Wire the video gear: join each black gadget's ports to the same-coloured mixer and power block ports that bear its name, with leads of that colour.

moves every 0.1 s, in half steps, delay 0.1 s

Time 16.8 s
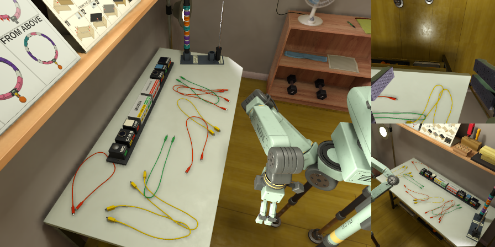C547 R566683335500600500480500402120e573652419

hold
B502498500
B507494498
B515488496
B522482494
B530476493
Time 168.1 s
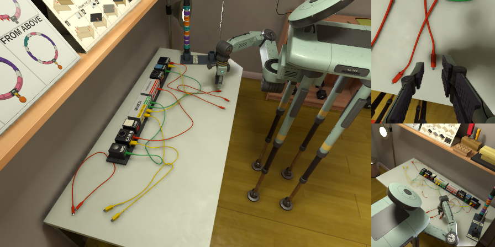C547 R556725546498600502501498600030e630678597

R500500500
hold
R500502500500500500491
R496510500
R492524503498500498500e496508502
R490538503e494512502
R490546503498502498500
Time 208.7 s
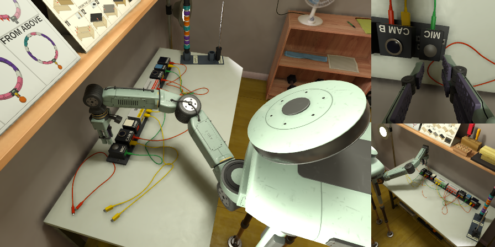C547 R415702419499600500493500400030e504660421

R449510380500434500500e437512459
R448514378500432500500e434514453
R451526381500434500500e436520451
R451536383500434500500e438524447
R454550391500436500500e440530446
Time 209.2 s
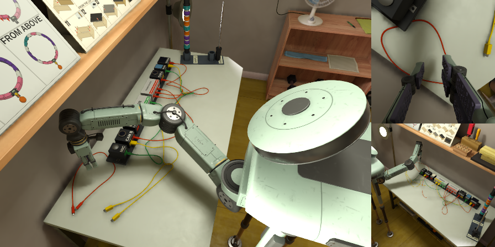C547 R402706388499600500550500413030e488663410

R456558397500438500500e444534446
R463562413500450500500e454534453
R469556430500466502500
R478542452500482502500
R488526471
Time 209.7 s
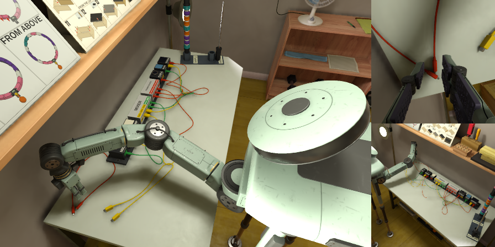C547 R391720363500600500585500447030e474671396

R493512486
R498504494
R500500500
hold
hold
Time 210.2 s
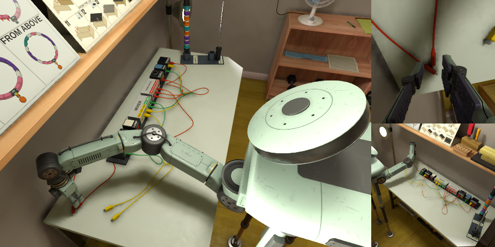C547 R390724359500600500586500449030e472673394

hold
R502512502500500500491
R504528506
R507546510
R507554508e505524518
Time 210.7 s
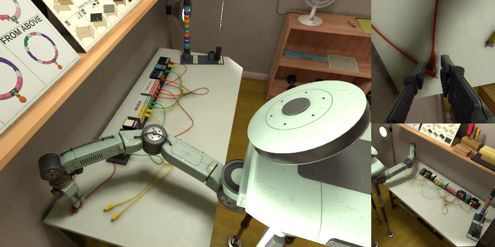C547 R390729360500600500586501449021e473676396

R504548504498502500500e501520512
R502534502e503510508
R500516502500500500500e500506502
R500506500
hold
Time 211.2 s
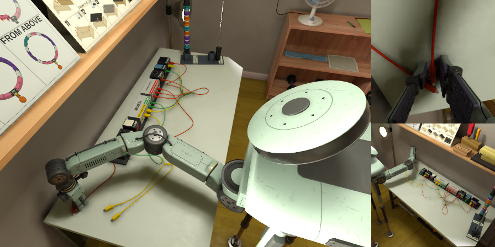C547 R391737361500600500586500449021e473679398

R500500500500500500479
hold
hold
hold
hold
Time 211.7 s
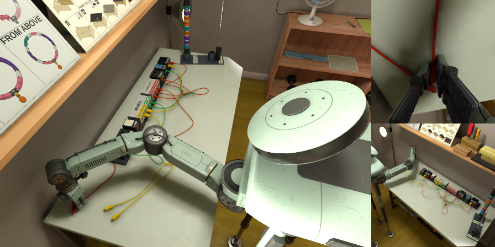C547 R391737361500600500586500449011e473679398

hold
hold
hold
R510484503
R521464510500502500500
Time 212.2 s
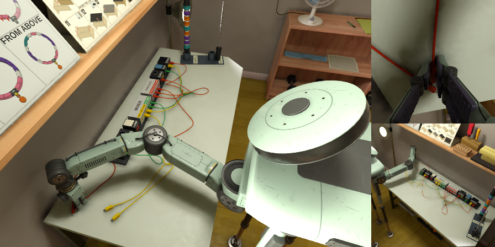C547 R391737361500600500586500449010e473679398

R538436519500506500500
R552414524500510500500e543448539
R564400529500522498500e553438542
R575394534500532498500e561436543
R591410541498538498500e574444552
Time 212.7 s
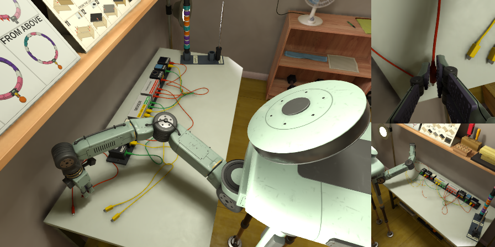C547 R403717367499600500579501439010e482669406

R606430546498540498500e593452561
R618462553500542498500e605466566
R621488557500542496500e611480564
R620504571500542496500e621488563
R611506586498542496500e623496555
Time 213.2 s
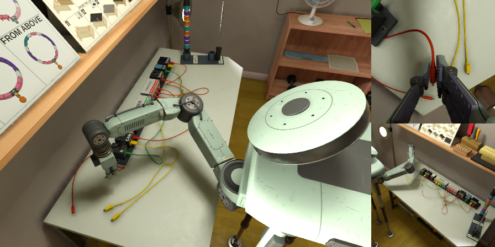C547 R435705382499600501549501413010e513658425

R584504604498542498500e612500542
R559500618498542498500e594504529
R538496631500542498500e574504518
R523494637500540498500e553502510
R515494641502542498500e539504507
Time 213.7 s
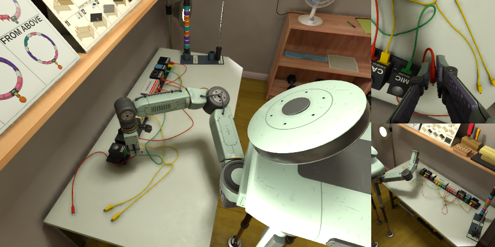C547 R449705412499600499515499401010e536658432

R515496641502542500500e529506506
R510512634502540500500e519512507
R508530630502538500500e507516508
R500562608502530498500e495532512
R495586587502520500500e491544515
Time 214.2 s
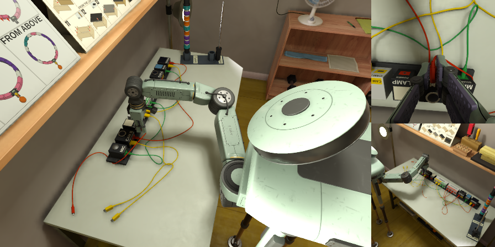C547 R452710445500600499480499402010e540663435

R491588565e489544513
R494574555
R499552542504500500500
R502532528
R501516516
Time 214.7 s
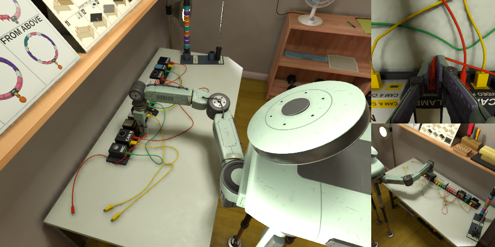C547 R450726457500600499476499403010e538671437

R501506508
hold
hold
hold
R498502504
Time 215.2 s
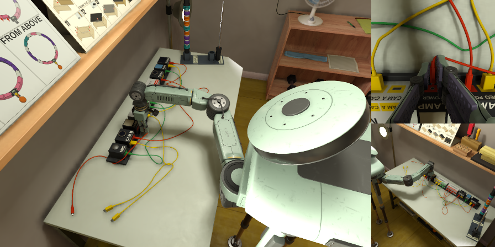C547 R451727458500600500476500403010e538673437

R494502504500498502500
R492502505
R490500505
R488500503502500500500
R488500503
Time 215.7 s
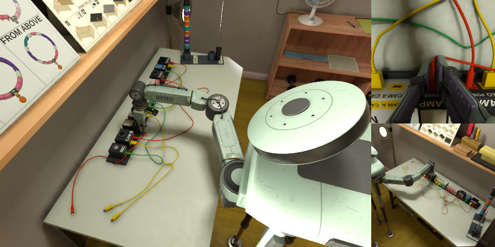C547 R449727459499600499477499403010e538673437

R488500503
R486500503
R484500505
R482500505
R482500505
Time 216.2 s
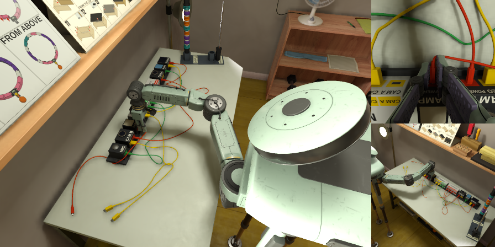C547 R447727459500600499477499403010e535673437

R482500505
R480500506
R477500508
hold
R498502500502500502500
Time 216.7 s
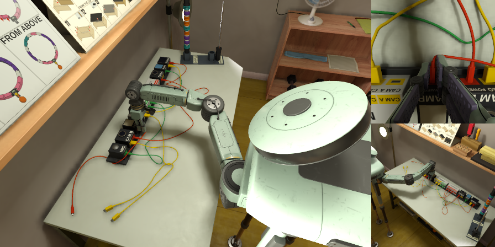C547 R447727459502600498477499403010e532674437

R498502500502500504500
hold
hold
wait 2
R498500498502500504500
R500500498
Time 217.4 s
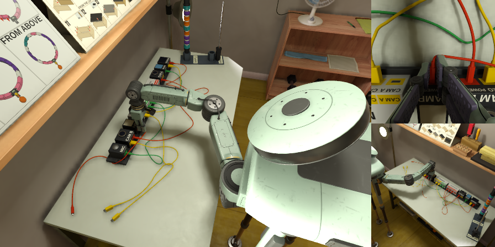C547 R447727459500600499477499403010e533674437

R502500498
hold
hold
R502500498500500498510
R502500498500500498506
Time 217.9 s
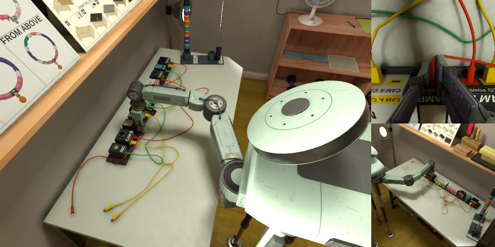C547 R447728459499600500477500403010e535674437

hold
R500500498
R500490498
R502472498
R504444494
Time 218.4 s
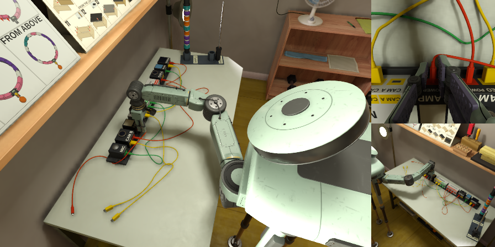C547 R447726459499600500477500403016e535674437

R505412488500498500500e497456488
R491396465500484500514e489446481
R471406432502464500500e472452478
R448436404502444500500e454468479
R435472391502434498500e442490482
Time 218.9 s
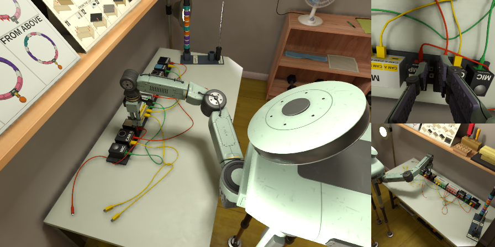C547 R444704449499600501494501400023e532664434

R429496385500428498500e432502481
R425506383500426500500e426506478
R425508381500426500500e420506472
R425506381500426500500e417508466
R423506382500426500500e415508458
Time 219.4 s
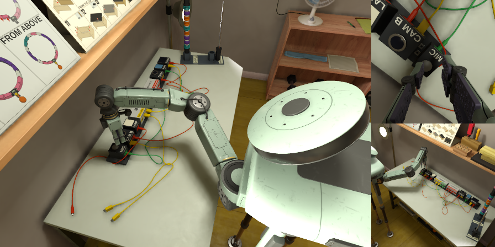C547 R425703419500600501556501417030e515663428

R423506382500426500500e412510451
R425508381500426502500e414512446
R425510381500426502500e415512438
R427516387500428502500e419514432
R427528385500426500500e418520424
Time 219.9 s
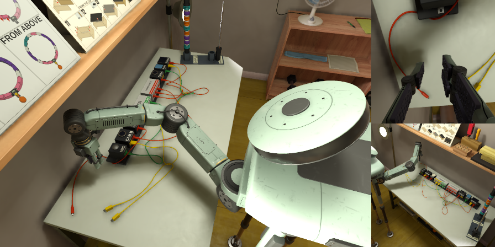C547 R403706385500600501597501476030e488666410

R429544391502428500500e426528423
R432556397502430502500e430534423
R441560410500444502500e442536430
R448560422498460502500e455534437
R459552441500476502500
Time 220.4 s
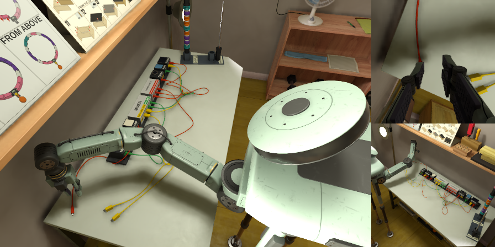C547 R388718362500600501596500527030e473672394

R473536462
R485520481
hold
hold
hold
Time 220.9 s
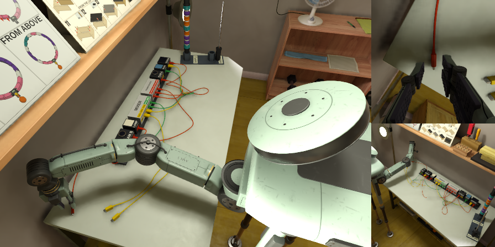C547 R383725354499600502594500534030e467677385

hold
hold
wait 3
R500512504498500500491
R501526508
R499544510498498498500
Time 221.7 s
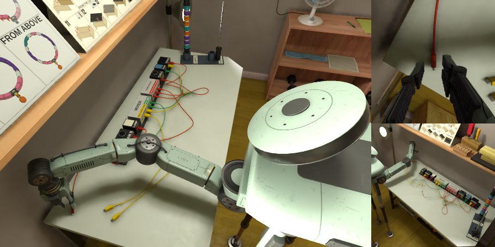C547 R383726355499600501594501534030e467677386

R499550510
R498546506
R500532504e503508508
R500516500
hold
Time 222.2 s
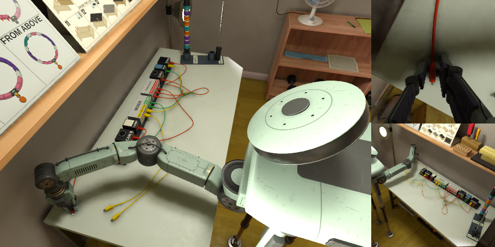C547 R383737357500600500594500535021e467683388

hold
R500500500500500500479
hold
hold
hold
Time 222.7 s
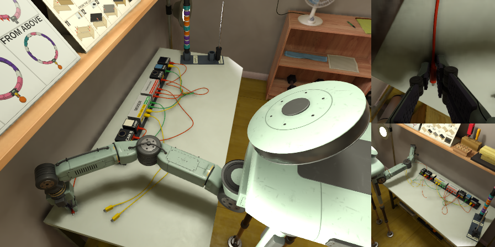C547 R383737357500600500594500535011e467683388

hold
hold
hold
hold
R500490498
R502476496500502500500
